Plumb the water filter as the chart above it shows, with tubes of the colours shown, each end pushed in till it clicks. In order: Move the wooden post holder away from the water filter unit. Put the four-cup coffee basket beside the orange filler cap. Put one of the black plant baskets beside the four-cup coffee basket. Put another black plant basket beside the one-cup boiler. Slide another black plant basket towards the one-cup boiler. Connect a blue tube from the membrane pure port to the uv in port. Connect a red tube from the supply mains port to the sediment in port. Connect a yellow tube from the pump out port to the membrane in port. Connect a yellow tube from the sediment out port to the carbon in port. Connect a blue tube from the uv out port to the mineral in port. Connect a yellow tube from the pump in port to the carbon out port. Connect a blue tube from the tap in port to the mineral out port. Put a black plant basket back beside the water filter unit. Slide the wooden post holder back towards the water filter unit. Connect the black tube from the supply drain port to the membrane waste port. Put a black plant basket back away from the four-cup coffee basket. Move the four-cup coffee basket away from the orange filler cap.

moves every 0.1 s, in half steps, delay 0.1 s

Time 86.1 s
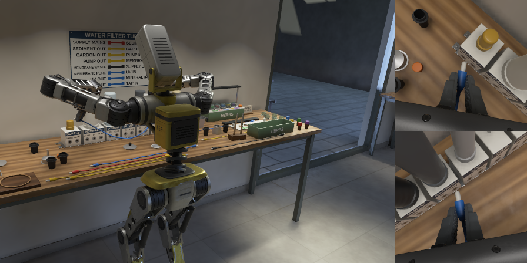C518 R442639750487587548597500526014e519584735 L355639689455587522544500590013e353579609

R525504546500476500500 L570504575500538500500e520498559
R527516540500474500500 L569516568501538497500e517508552
R526530534500472500500 L568530562501536497500e516516550
R522554527500472500500 L560554550500534500500e514526547
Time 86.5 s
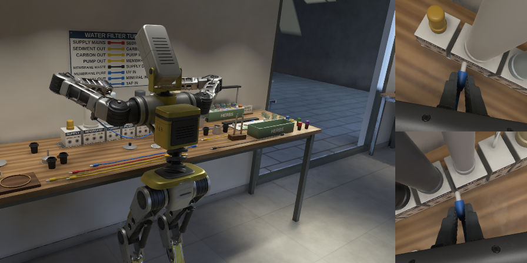C518 R448641759478587545590500544014e530587734 L370641705464587533568500574013e358578623

R519576520500472500500 L551576540501532502500e510536539
R511594513500482500500 L529594523502520499500e506548530
R504602507500492500500 L509602513502508499500e503556523
R498596505 L497598508e506550522
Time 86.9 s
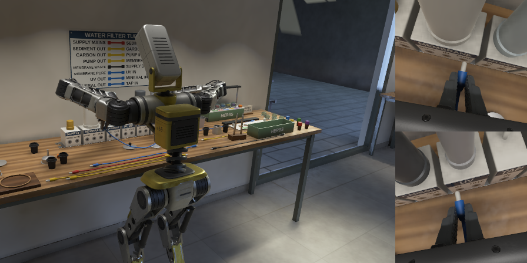C518 R451656763471587541581500558014e537594733 L379656713470587540580500560013e360586632

R495582507 L496582506e506544517
R493554512 L492552511
R487524515 L487526515
R492510511 L492510511
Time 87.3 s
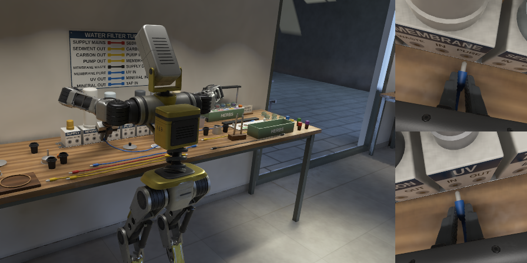C518 R449674766471587540581500559014e533600734 L378674715470587540581500559013e361596636

hold
hold
hold
R500498500
R498496501 L499496503
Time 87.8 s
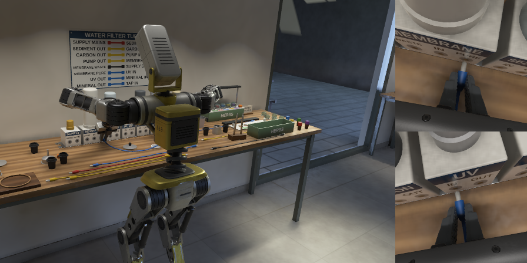C518 R449675767471587540581500559014e531601735 L377675716470587540581500559013e362597637

R495494504 L496492506500502500500
R494496505 L495494507
R495498507 L493498508
R495500509 L493500508
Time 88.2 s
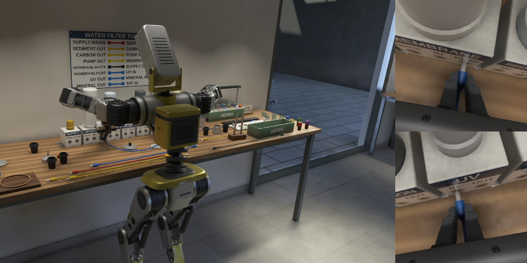C518 R448674767471587540581500559014e531600735 L377674717471587540581500558013e362596637

R495500509 L489498510
R494498510503500501500 L486496512502498504500
R493498512 L484496512
R492498515 L480496514
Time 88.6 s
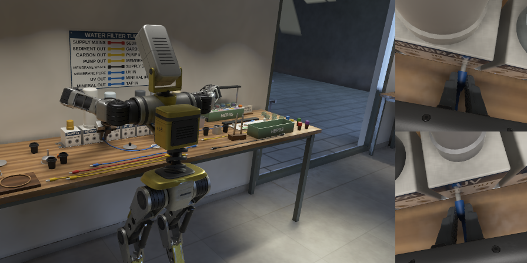C518 R447674769471587540581500559014e530601735 L376674718471587539581500558013e362597637

R491498518 L478496518506498504500
R491496518504502503500 L478496515
R491496518 L475496517
R491496522 L472496520
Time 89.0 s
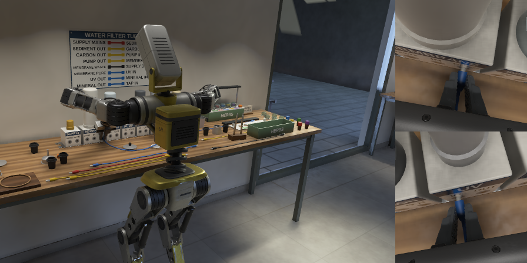C518 R446674770471587540581500559014e528601735 L375674719472587540581499558013e363597638

R488496526506500504500 L469496524505496506500
R487496529 L466496526
R484496530 L462496527
R483496533 L460496531508496507500
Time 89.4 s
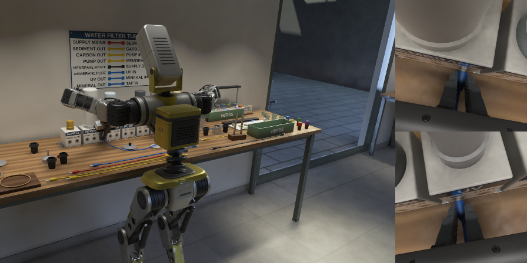C518 R446674770470587540580500560014e528601735 L375674719472588539581499558013e363597638

R484496535 L456496533
R484496535509502505500 L454496534510496511500
R482496540 L452494535510494511500
R496506506497500499500 L496508506499500498500
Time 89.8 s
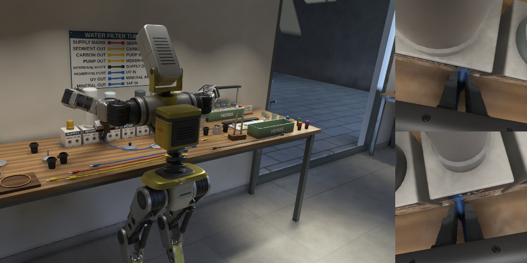C518 R445674771471587540581500559014e527601736 L375674720472588540581499558013e363598639

hold
L495508504
hold
hold
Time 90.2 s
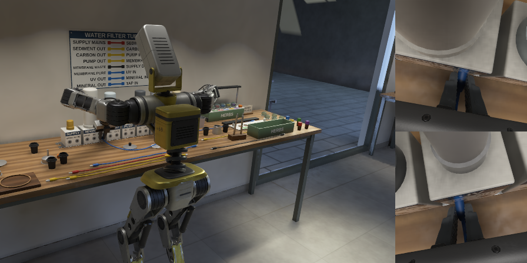C518 R445674771471588538581501559014e527601736 L374674720473588539581499558013e363598638

hold
R499504503500500500500 L499504503
hold
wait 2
R500500500 L500500500
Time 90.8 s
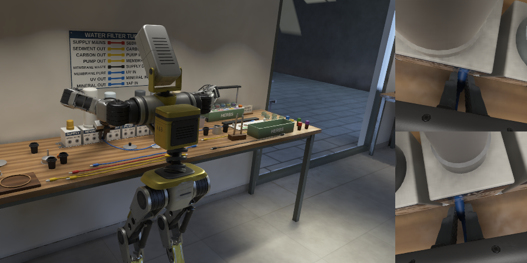C518 R445674771471588538580501559014e527601736 L374674720473588539581499558013e363598638

hold
hold
hold
R500502500500500500511 L500502500500500500511
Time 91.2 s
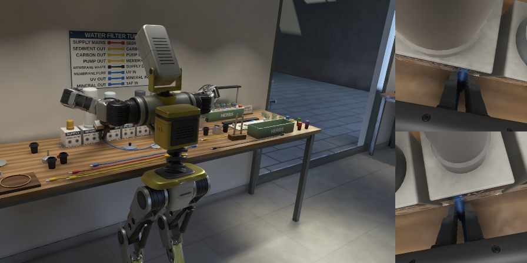C518 R445674771471588538580501559014e527601736 L374674720473588539581499558013e363597638

hold
hold
hold
R500498500 L500498500
R503490496 L503490496
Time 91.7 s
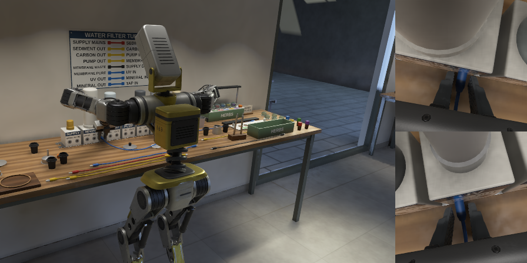C518 R445674771471588538581501559025e527601735 L374675720473588539581499558024e363598638

R505482493 L505480493
R510470488502504499500 L509466487500494500500
R513458485502510499500 L511454481500488500503
R514458484501518502500 L507454474500480500500
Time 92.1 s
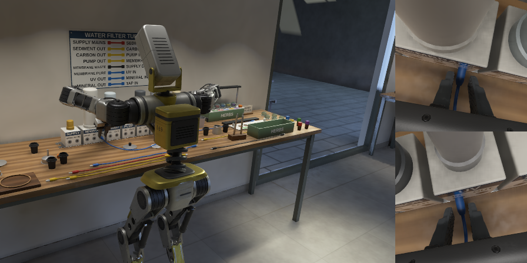C518 R447669769472587540582500558025e529599735 L376669718472588538579499561025e362595637

R514466484500526500503 L502464463498470501500
R514476478500532500500 L497480453499466503500
R515486466500536500500 L491492442501464502500
R517494458500536500500 L487498433500462500500
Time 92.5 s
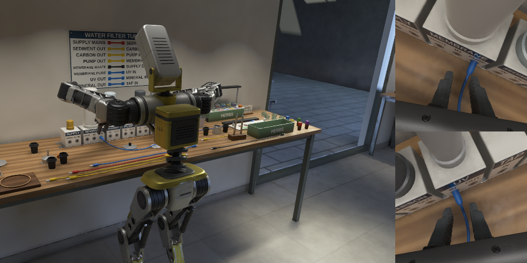C518 R450662764480587545592500539028e531597735 L376662709463588531564499577027e361590634

R516498454500536500500 L489500432500464500500
R517502454500536500500 L489502432498464501500
R517500454502536499500 L489500432498464501500
R517500454502536499500 L489500432498464501500
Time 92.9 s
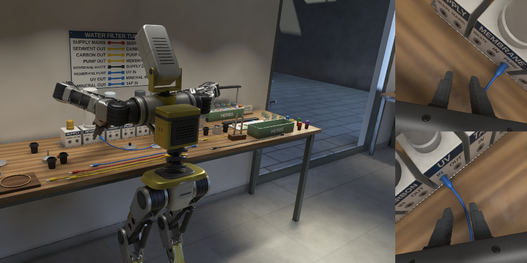C518 R454662754493587549599500513028e528597735 L374662694456588520540500592027e358589629

R517502454500536500500 L489500432498462501500
R519502453500536500500e473496504 L491500431500462500500
R518500451500536500500 L492500433501464502500
R518500451500536500500 L491500431499464503500
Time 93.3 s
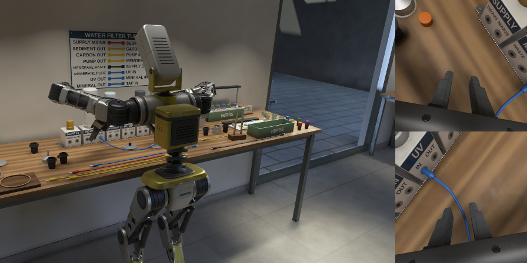C518 R458662744507587550599501485028e522597736 L372662679452587507513499599027e356589623

R516502452500536500500 L491500431498464501500
R516500452500536500500 L492500433500464500500
R517500449500536500500e470498502 L492500433500464500500e490498465
R518500451500536500500 L492500430498462501500
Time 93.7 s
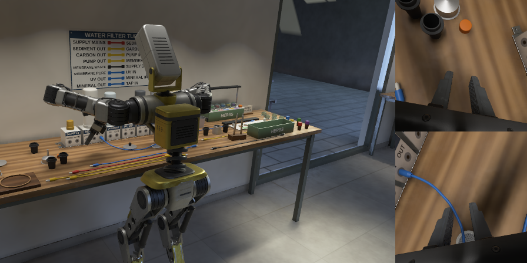C518 R462662733520587546591501459028e516599737 L370662664451587493485499599027e353590616

R516500452500536500500e466480499 L493498432498462501500
R517500449499536498500e461472497 L493500432498464501500
R516498452499536498500e470476499 L493500432500464500500
R516500454500532500500e471482496 L493500436500466500500
